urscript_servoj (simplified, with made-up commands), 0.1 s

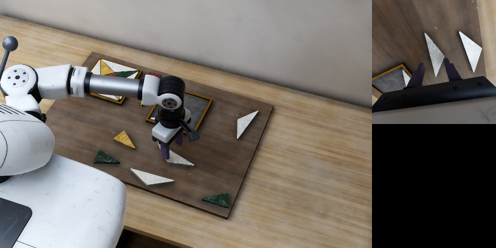R joints -44 102 88 120 79 86 30, 642 -121 50, 0 0 -100, -96 27 0, 49. Torso joints 596. Base. Camera -225 -464 1279, 60 21 -77, 34 -94 1
servoj([-0.7619, 1.7742, 1.5340, 2.0868, 1.3799, 1.5054, 0.5253])
rq_move(142)
set_torso([0.596])
set_base([0.000, 0.000, 0.0000])

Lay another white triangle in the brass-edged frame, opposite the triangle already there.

servoj([-0.7571, 1.7715, 1.5365, 2.1188, 1.3800, 1.5007, 0.5124])
set_base([0.000, 0.000, 0.0001])
